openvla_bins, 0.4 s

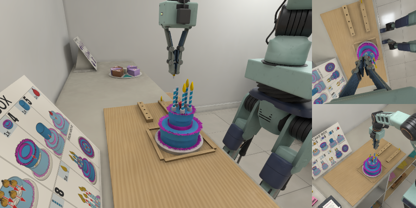R 58 -116 573, -2 91 41, 95 -10 28, 3. Base. Camera 383, 2 -91 -40

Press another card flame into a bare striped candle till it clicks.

129 152 105 128 128 128 0 128 128 128
